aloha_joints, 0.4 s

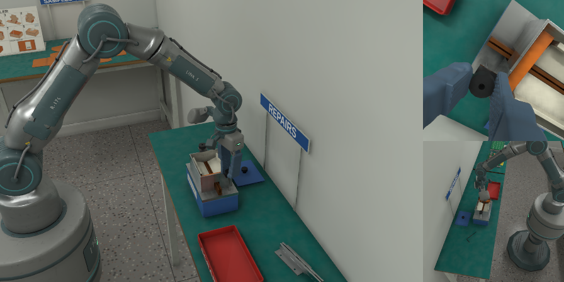R joints -11 35 98 0 47 -15, 590 110 153, 0 0 -100, -44 90 0, 24. Torso joints 195. Base. Camera 438 -901 898, 9 84 -53, 99 -13 -3
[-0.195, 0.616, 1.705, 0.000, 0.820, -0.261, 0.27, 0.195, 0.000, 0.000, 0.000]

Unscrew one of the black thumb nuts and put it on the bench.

[-0.194, 0.612, 1.709, 0.002, 0.820, -0.386, 0.00, 0.195, 0.000, 0.000, 0.000]
